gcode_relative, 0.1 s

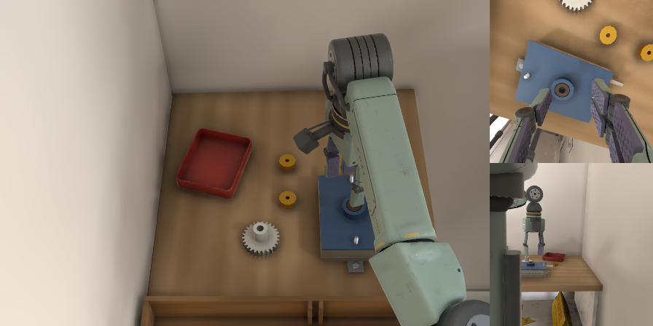R 610 -161 98, 1 -1 -100, 35 -93 1, 50. Camera 691 514 992, 7 -62 -78, -100 -3 -6

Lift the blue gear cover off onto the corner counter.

G91 G1 X-1.3 Y1.2 Z-0.6 A-0.1 B0.0 C-0.3 S50.3
